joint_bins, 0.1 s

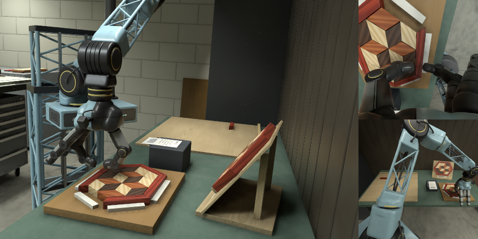R joints -25 44 -59 105 45 58 89, 678 -184 60, 0 0 -100, -79 -62 0, 19, tips 0 -22 158, 30 124 158, 0 20 160, -30 125 157. Torso joints 455. Base. Camera 1388 -508 361, -76 62 -21, 62 78 6

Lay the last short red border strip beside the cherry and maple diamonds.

116 124 123 135 127 127 135 29 128 128 128 128 128 128 128 128 128 128 128 128 128 128 128 128
